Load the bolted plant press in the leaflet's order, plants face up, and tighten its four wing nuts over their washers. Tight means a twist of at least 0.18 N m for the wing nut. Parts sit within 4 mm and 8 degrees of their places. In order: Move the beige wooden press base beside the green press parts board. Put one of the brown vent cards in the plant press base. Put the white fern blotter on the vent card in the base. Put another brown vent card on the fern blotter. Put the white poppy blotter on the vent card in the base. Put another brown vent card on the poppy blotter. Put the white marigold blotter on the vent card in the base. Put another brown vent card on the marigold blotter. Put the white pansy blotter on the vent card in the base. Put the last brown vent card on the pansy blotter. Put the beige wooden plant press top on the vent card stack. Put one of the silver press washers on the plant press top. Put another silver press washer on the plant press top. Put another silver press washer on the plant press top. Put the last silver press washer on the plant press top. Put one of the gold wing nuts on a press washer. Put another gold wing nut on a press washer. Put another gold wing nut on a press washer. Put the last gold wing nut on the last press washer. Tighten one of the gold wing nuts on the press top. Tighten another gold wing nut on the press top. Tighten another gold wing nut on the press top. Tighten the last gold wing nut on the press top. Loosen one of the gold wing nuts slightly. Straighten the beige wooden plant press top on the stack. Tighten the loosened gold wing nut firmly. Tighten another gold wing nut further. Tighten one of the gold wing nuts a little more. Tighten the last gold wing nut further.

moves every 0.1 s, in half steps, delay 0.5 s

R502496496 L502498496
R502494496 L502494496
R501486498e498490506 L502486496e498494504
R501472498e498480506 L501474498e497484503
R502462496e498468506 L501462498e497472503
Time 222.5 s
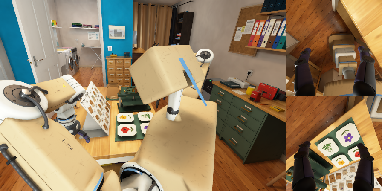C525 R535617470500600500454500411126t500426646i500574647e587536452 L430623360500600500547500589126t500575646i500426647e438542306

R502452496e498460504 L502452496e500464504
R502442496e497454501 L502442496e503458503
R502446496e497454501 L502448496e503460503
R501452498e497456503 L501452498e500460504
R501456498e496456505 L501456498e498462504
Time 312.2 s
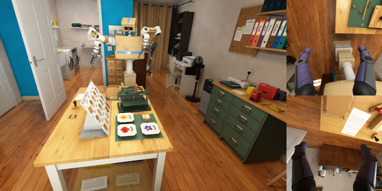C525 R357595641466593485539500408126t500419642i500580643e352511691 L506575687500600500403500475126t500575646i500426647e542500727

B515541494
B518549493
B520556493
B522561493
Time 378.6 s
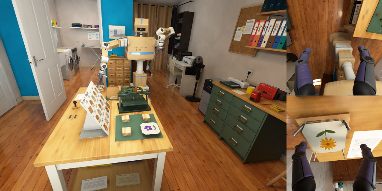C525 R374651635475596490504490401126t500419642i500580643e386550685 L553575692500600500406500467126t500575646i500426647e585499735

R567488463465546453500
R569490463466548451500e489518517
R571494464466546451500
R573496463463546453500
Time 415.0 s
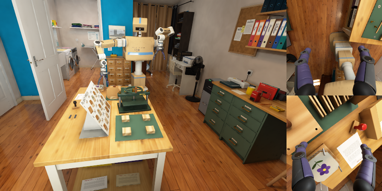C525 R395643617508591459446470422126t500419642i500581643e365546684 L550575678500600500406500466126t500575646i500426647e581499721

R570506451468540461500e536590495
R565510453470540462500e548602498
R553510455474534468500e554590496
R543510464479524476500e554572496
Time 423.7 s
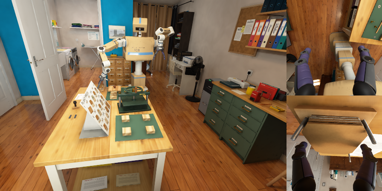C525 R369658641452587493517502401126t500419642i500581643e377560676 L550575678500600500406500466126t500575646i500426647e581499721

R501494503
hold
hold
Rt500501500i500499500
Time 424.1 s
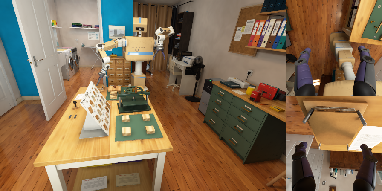C525 R369646641452587493517501402126t500419642i500581643e374553677 L550575678500600500406500466126t500575646i500426647e581499721

Rt500502501i500498501
Rt500504503i500496503
Rt500505503i500495503
Rt500505503i500495503
Rt500503501
hold
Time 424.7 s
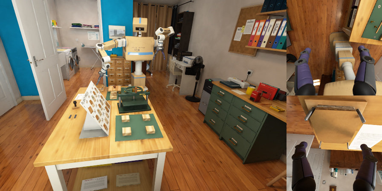C525 R369646641452587493517502401126t500419642i500580643e374553676 L550575678500600500406500466126t500575646i500426647e581499721

hold
hold
R511488505500488500500t500512500i500488500
R524480505500476500500e493484501
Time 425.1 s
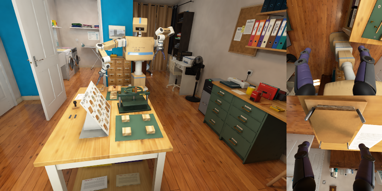C525 R369646641452587493517502401126t500425646i500575646e374553676 L550575678500600500406500466126t500575646i500426647e581499721

R540476508498462499500t500510499i500490499e494474500
R552478510498452499500t500507499i500490499e493478501
R558486511500446500500t500506500i500489500
R560492512500444500500t500506500i500488500
R560496512500448500500t500506500i500488499
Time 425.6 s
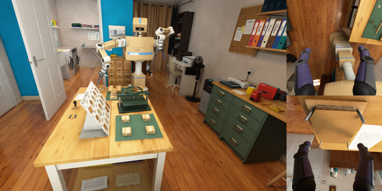C525 R369645641452587492520502402125t500429646i500571647e373553677 L550575678500600500406500466126t500575646i500426647e581499721

R560498512500448500500t500507500i500488494
R563500511498448499500t500508500i500487489
R561502510498448499500t500508499i500487486
R561504510499446497500t500508496i500490490
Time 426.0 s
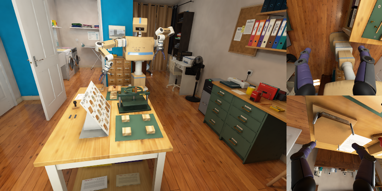C525 R379642642457587477550501413096t500442646i500555646e371549677 L550575678500600500406500466126t500575646i500426647e581499721

R561508510501446498500t500508493i500497495
R562510508499448497500t500509489i500498498
R562512508498448499500t500511491i500498499
R557514508498448499500t500506500i500494498
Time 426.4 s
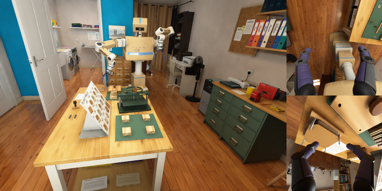C525 R393642644470587461581501441067t500452646i500536638e370550679 L550575678500600500406500466126t500575646i500426647e581499721

R553516507499450497500t500499500i500500501
R543518505499458497500t500499495i500501500
R534518505499468497500t500501494
R524516504499478497500t500503496i500501500
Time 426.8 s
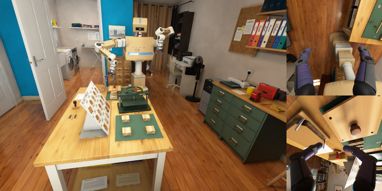C525 R404644645485587454595501470051t500463638i500530631e368551681 L550575678500600500406500466126t500575646i500426647e581499721

R514510502499486497500t500500501i500498499
Rt500502501i500494498
Rt500502500i500501501
Ri500503501
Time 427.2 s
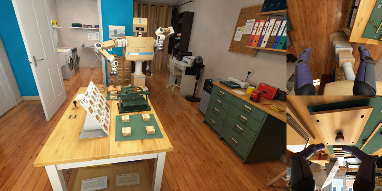C525 R415648646501587451600501503044t500467634i500528630e366552684 L550575678500600500406500466126t500575646i500426647e581499721

hold
Rt500500499
hold
hold
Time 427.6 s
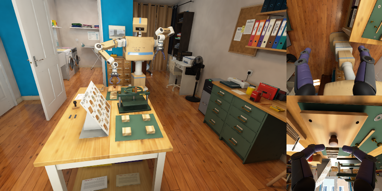C525 R419651646507587451599500514041t500469631i500526629e366554684 L550575678500600500406500466126t500575646i500426647e581499721

hold
R501498503
hold
R499498502
R499498502
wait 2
R501506498
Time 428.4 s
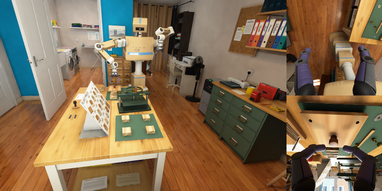C525 R419651646507587451599500514042t500471630i500529630e366554685 L550575678500600500406500466126t500575646i500426647e581499721

R501516492
R501530487
R501538483
R501536483
R503528488497498501500t500506500i500495500e522516483
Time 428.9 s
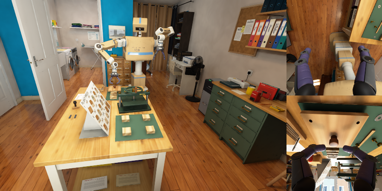C525 R418651646507587451599500514042t500471630i500529630e366554685 L550575678500600500406500466126t500575646i500426647e581499721

R502516494
Ri500495500
R501500503t500502500i500495500
Ri500495500
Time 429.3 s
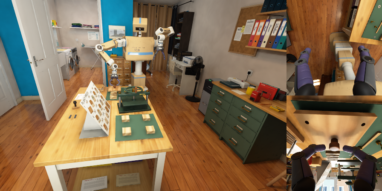C525 R418658643507587451599500514042t500471630i500529630e369557683 L550575678500600500406500466126t500575646i500426647e581499721

Rt500502500i500495500
Rt500503500i500495500
R501496503t500503500i500495500
R501494503t500503500i500501500
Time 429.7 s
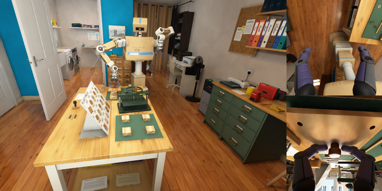C525 R418662640507586450599500515032t500476630i500524630e372559681 L550575678500600500406500466126t500575646i500426647e581499721

R499486502t500504500
R497476501t500501499i500496498
R484456496t500503497i500488495
R465438490t500506495i500482491
